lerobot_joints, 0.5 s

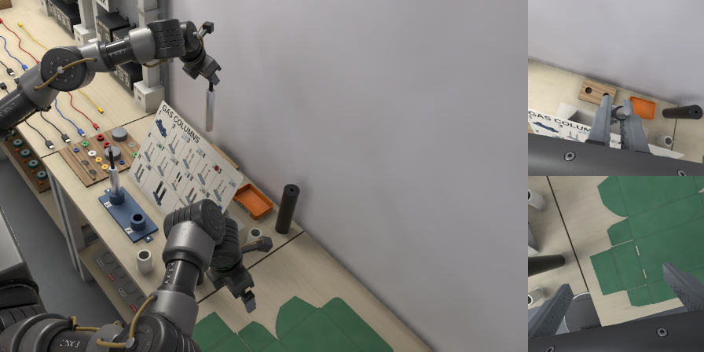R joints 149 48 -126 114 -77 25 -30, 486 -371 330, 26 0 -97, 0 -100 0, 110. L joints 129 -7 -135 31 -72 36 -40, 750 163 455, 56 11 -82, 19 -98 0, 12. Torso joints 657. Camera 117 -787 1255, 48 51 -72, 80 -58 13
{"right_j1.pos": 148.8, "right_j2.pos": 48.0, "right_j3.pos": -126.2, "right_j4.pos": 114.4, "right_j5.pos": -77.3, "right_j6.pos": 24.6, "right_j7.pos": -30.2, "right_grip.pos": 100, "left_j1.pos": 129.1, "left_j2.pos": -6.9, "left_j3.pos": -134.6, "left_j4.pos": 31.4, "left_j5.pos": -72.2, "left_j6.pos": 35.6, "left_j7.pos": -39.6, "left_grip.pos": 11, "t1.pos": 656.6}

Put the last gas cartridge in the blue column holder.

{"right_j1.pos": 148.8, "right_j2.pos": 48.1, "right_j3.pos": -126.2, "right_j4.pos": 114.5, "right_j5.pos": -77.3, "right_j6.pos": 24.5, "right_j7.pos": -30.2, "right_grip.pos": 100, "left_j1.pos": 139.6, "left_j2.pos": 2.1, "left_j3.pos": -123.9, "left_j4.pos": 65.7, "left_j5.pos": -74.6, "left_j6.pos": 23.2, "left_j7.pos": -15.7, "left_grip.pos": 0, "t1.pos": 657.4}
